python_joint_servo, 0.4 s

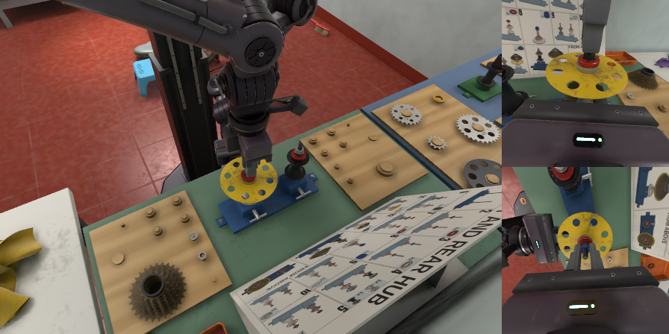R joints 89 15 -117 95 -63 -3 89, 426 -39 174, 0 0 -100, 98 -17 0, 16. L joints 6 13 -83 74 61 -6 29, 423 -38 99, 94 -25 -21, -26 -97 0, 24. Torso joints 900. Base. Camera 746 -216 653, -53 30 -80, 49 87 0
right.servo_j([1.560, 0.266, -2.036, 1.656, -1.105, -0.049, 1.555])
right.gripper.move(0.016)
left.servo_j([0.100, 0.231, -1.443, 1.289, 1.069, -0.107, 0.511])
left.gripper.move(0.024)
torso.move(0.900)
base.move(0.000, 0.000, 0.000)

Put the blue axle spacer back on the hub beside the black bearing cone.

right.servo_j([1.552, 0.263, -2.040, 1.644, -1.098, -0.051, 1.548])
right.gripper.move(0.031)
left.servo_j([0.100, 0.231, -1.443, 1.290, 1.071, -0.106, 0.511])
left.gripper.move(0.000)
